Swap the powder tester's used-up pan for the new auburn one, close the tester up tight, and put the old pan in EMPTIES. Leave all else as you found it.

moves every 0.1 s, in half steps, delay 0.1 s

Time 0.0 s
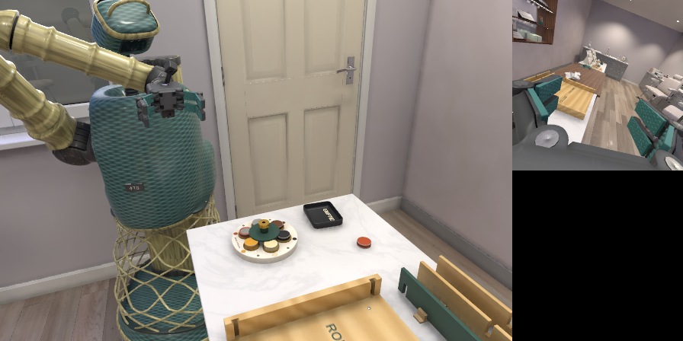C525 R451549433539515409409495460112e326491445

hold
B500500505
B500500518
R503500501 B500500535
B500500550
B500500560
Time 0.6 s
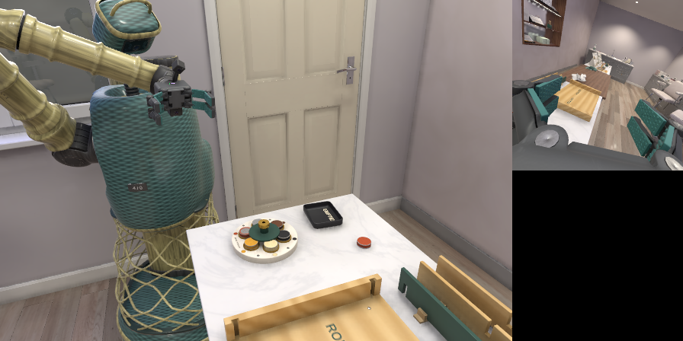C525 R459549438546515412412495453112e332491442

R503500501 B500500565
B500500565
B500500559
B500500548
B500500533
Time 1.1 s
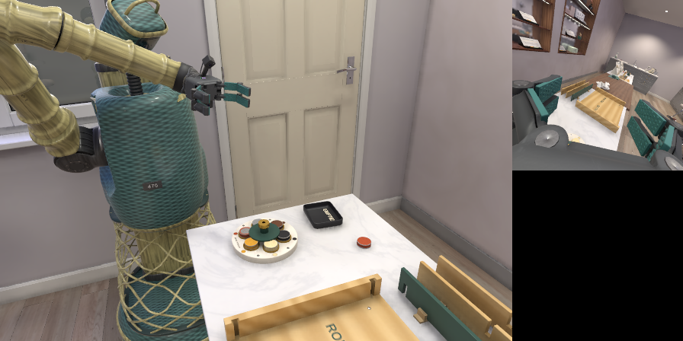C525 R481549455564515425425494434112e356491430

R497500499 B500500516
R497500497
hold
hold
hold
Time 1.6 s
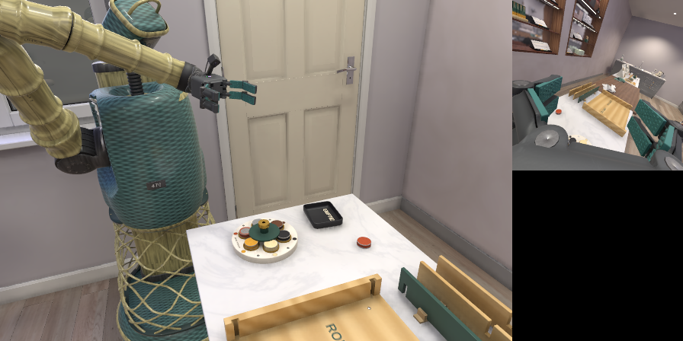C525 R485549459568515428428495431112e363491428

hold
R503508497508500498500
R505520491519498498500
R509534485530498499500
R509544481541498499500
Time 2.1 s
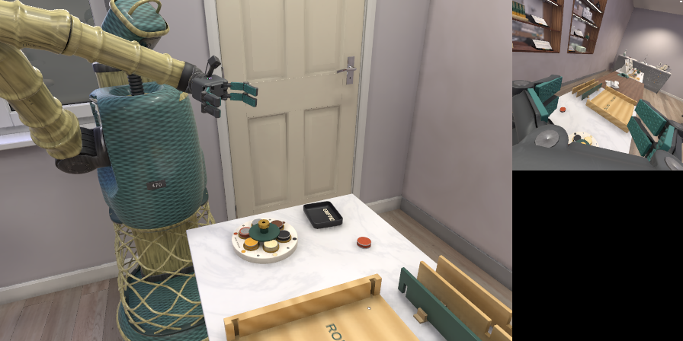C525 R485552458568522430428502430112e363494425

R511552477550500499500
R512556474555502501500
R512558474558504502500
R512558474556506503500
R512558474555510505500
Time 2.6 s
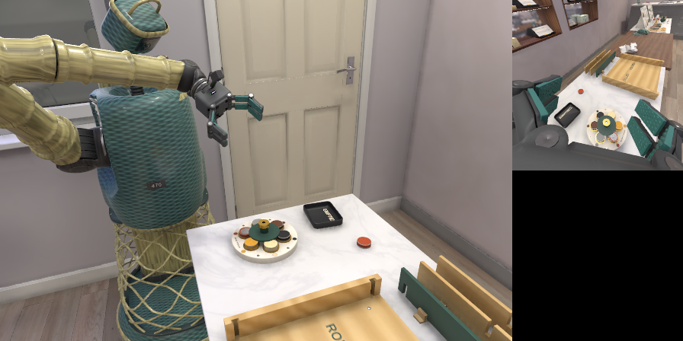C525 R488567451567552447426535442112e361512406

R513556476553514509500
R512552479551516510500
R511550480548520513460
R510546478545524517460
R511542480542526520460e526544479
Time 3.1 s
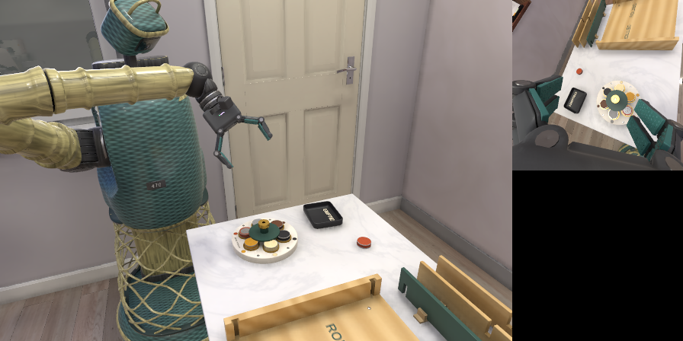C525 R491582445554578469416548476104e362530394

R509538481539530524460e533538485
R507534481536532525481
R508530483531534530500
R508528483528536531500
R508528483524538533500
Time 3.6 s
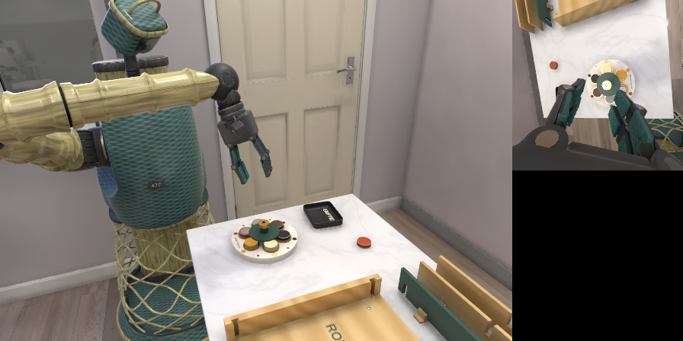C525 R494591440526596487406528517052e371538391

R506530484521536532500
R505532487516530526500
R504534489511522519500e531520501
R502530495505512511500e522518499
R501528497e510514498
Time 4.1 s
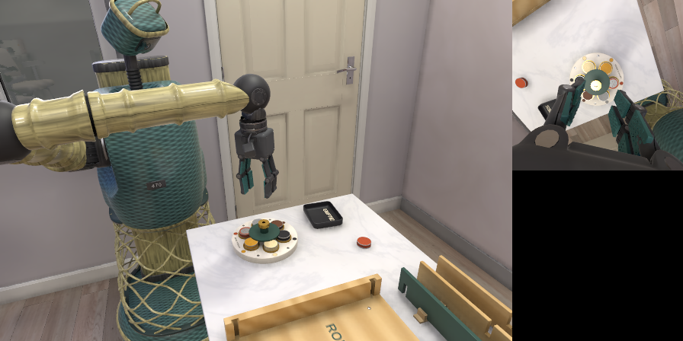C525 R495600436501600500411501545052e382542392

R500518500501500502500
R501510502
R500504500
hold
hold
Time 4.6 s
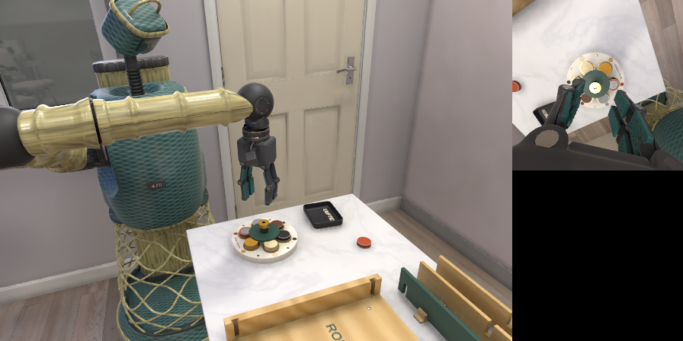C525 R495604436500600500411499546052e383544392

hold
hold
hold
R503516503
R507536506499500498490
R509554509
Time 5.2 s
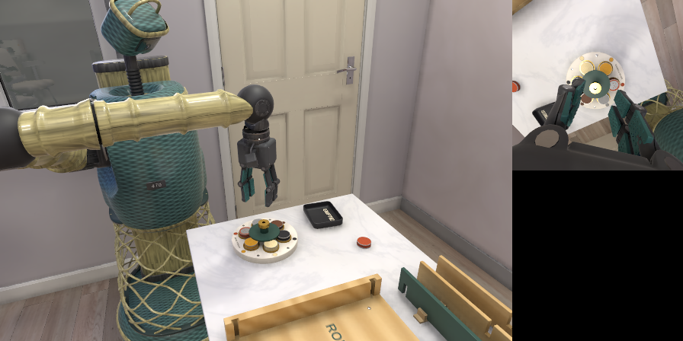C525 R495606436500600500411500546051e383544392

R509562509
R507562506e514532492
R503556501e511534491
R500546500
R499538503
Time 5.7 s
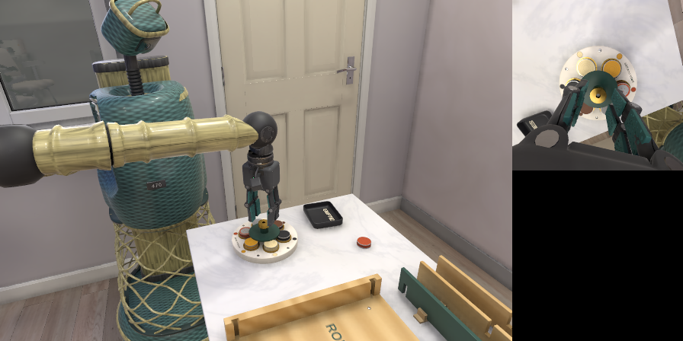C525 R497622438500600500411500546042e387552390

R501522502
R500506500
hold
R500498500500500500476
R500500500
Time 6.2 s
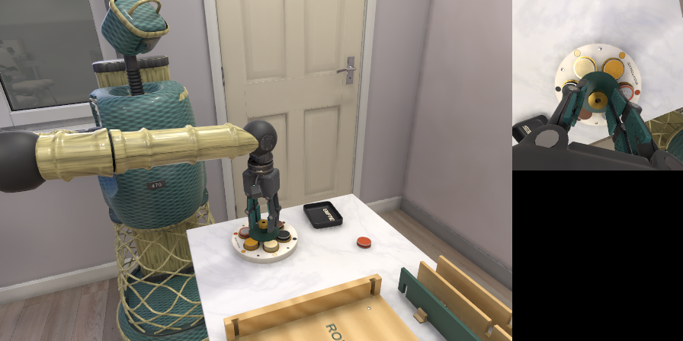C525 R497626438500600500411500546042e387554389

hold
hold
hold
hold
R500500500500458500500
R502500499500414500504
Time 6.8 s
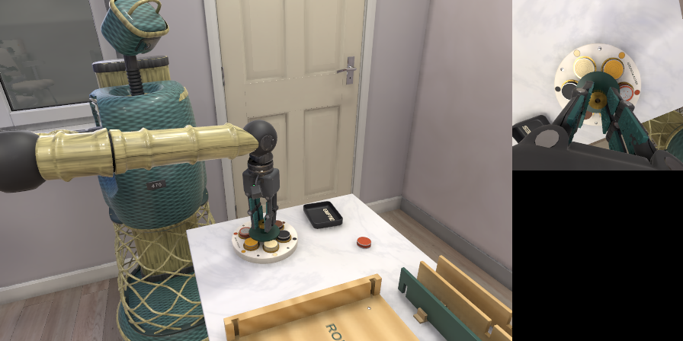C525 R497626438500600500411500546025e387554389

R502500499500398500500e501536488
R502500499500396500500
R502500499500396500500e499536489
R502500499500398500500
R502500499500398500500
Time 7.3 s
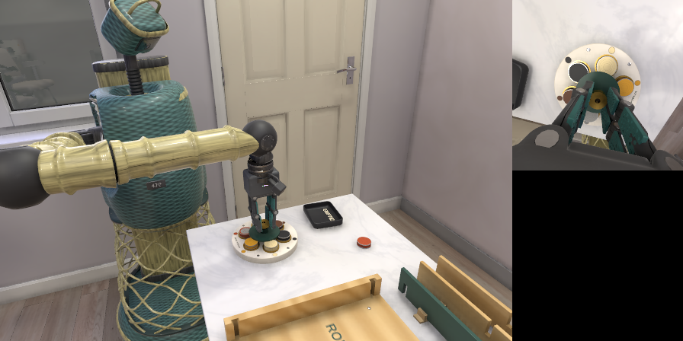C525 R497626438500600500409500459025e388562387

R502500499500396500500e501530493
R502500499500396500500
R502500499500398500500e502530495
R502500499500398500500
R502500499500396500500
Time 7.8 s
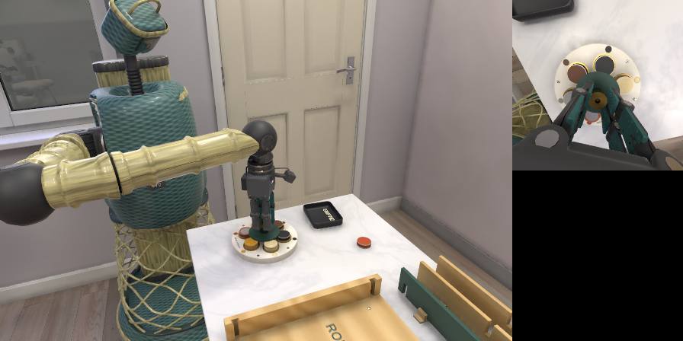C525 R497626438500600500482500402025e388570385

R502500499500396500500e503522497
R502500499500398500500
R502500499500398500500e505526497
R502500499500398500500
R502500499500396500500
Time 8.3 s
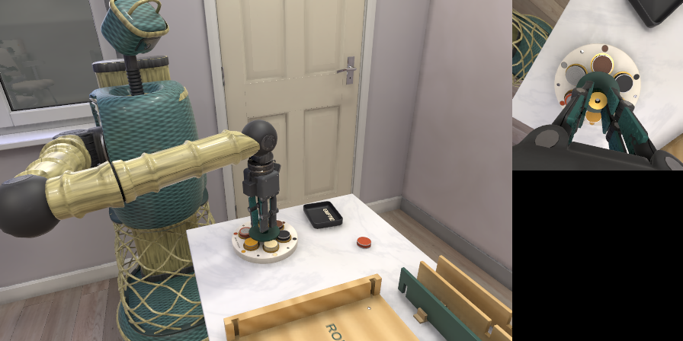C525 R497626438500600500571500429025e389576384

R500500500500396500500e504522498
R500500500500398500500
R500500500500398500500
R500500500498398501500e504516500
R500500500498398501500
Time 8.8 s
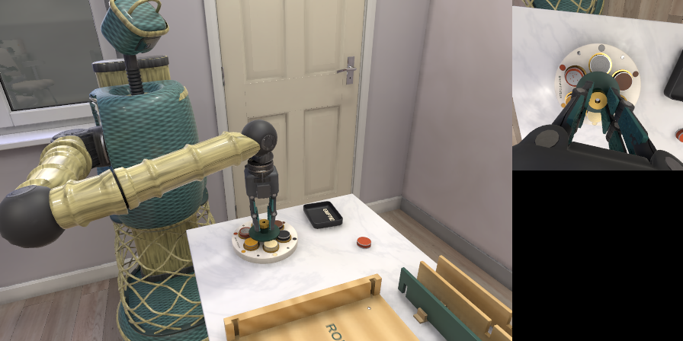C525 R497626438500600500598500519025e390581384

R500500500501396502500
R500500500499396503500e504514500
R500500500498398501500
R500500500500398500500
R500500500500398500500e502516499
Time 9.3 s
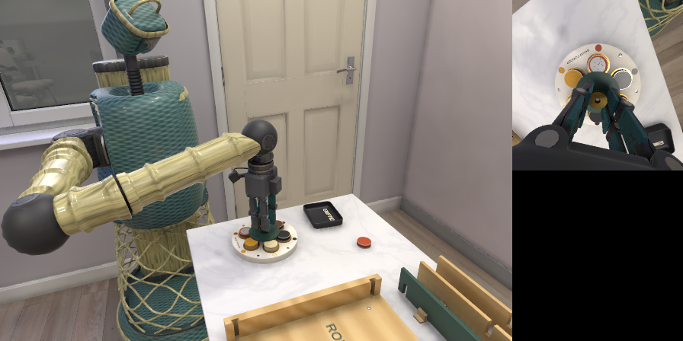C525 R497625438500600500540500592025e391585384

R500500500498416501500
R500500500500458500500
R500500500500488500512
hold
hold
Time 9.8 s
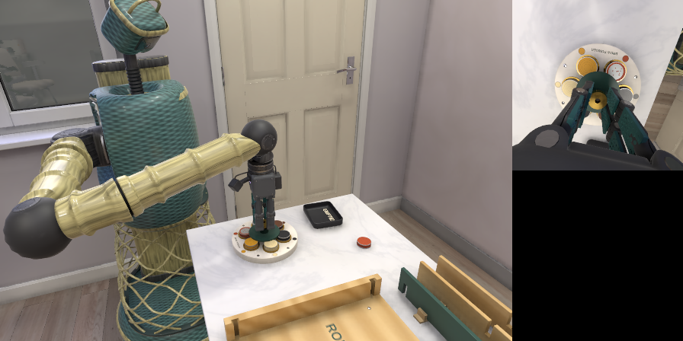C525 R497625438500600500483500599030e391587384

R500498500
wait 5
R501500502
hold
hold
hold
R500500500500544500500
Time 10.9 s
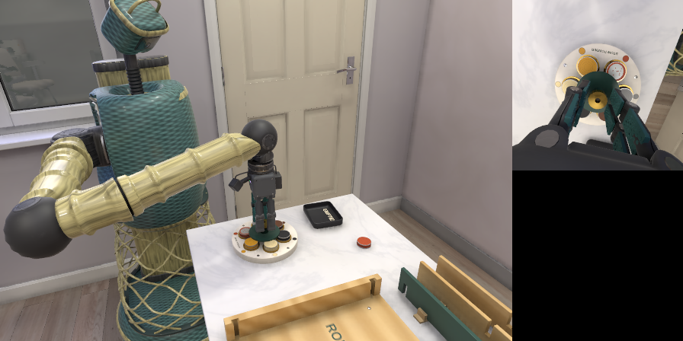C525 R497625438500600500483500599037e391587384

R500500500500586500500e501490502
R500498500500602500500
R500498500500602500500e501488502
R500498500500602500500
R501502502499602498500e497492499
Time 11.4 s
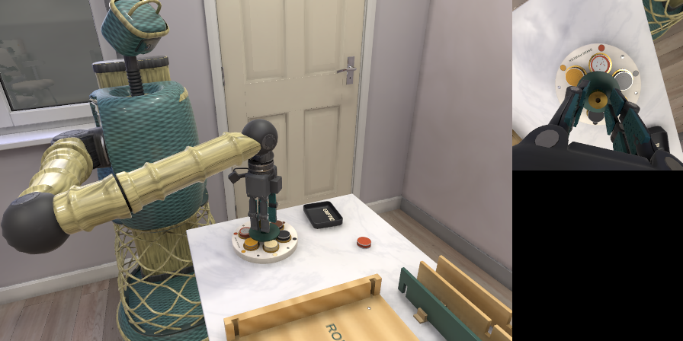C525 R497625438500600500551500586037e391584384

R500500500499602498500
R500500500500602500500
R500500500500602500500e498488501
R500500500500602500500
R500500500500604500500
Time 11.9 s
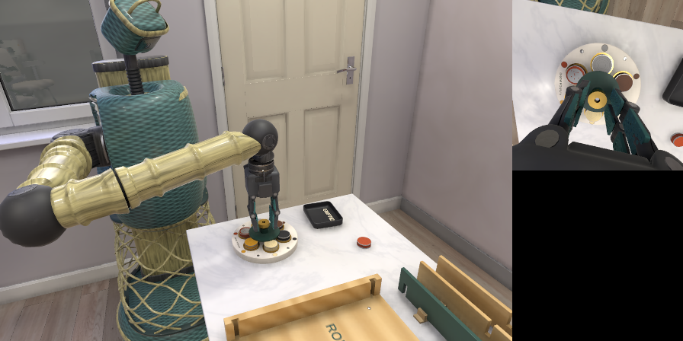C525 R497625438499600500600501507037e390580384

R500498500499604498500e496480502
R500498500499602498500
R500500500502602499500e496484502
R500500500502602499500
R500500500500602500500e496482502
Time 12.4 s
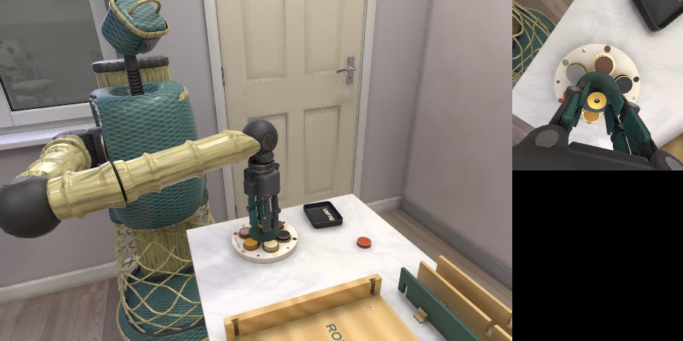C525 R497625438500600500561500421037e389575385

R500498500499602498500
R500500500499602498500e497478503
R500500500500604500500
R500498500500602500500e497478503
R500498500500602500500
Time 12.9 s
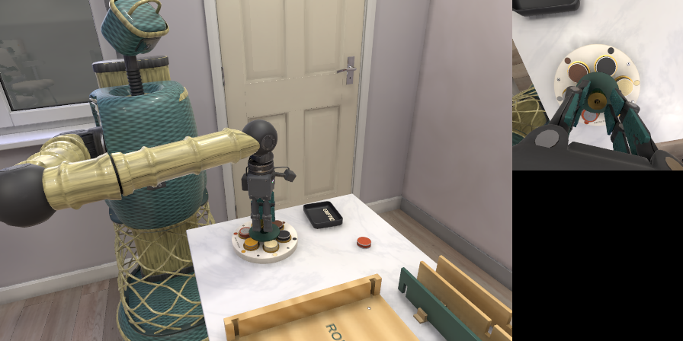C525 R497625438500600500469500405037e389569385

R500500500500602500500
R500500500499602498500e498476505
R500500500499602498500
R500500500500602500500
R500498500500602500500
